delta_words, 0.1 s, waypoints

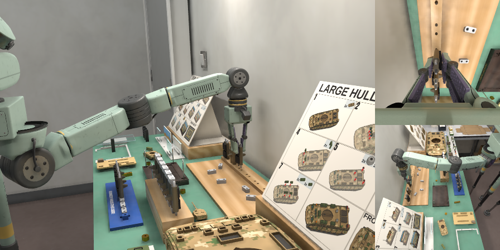R 161 366 1225, 0 100 0, -97 0 -25, 18. Base. Camera 1275, -1 22 98, 100 6 0

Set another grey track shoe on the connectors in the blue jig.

R left 15 up 32 near 10 tipaway 0 close 18 B501499500
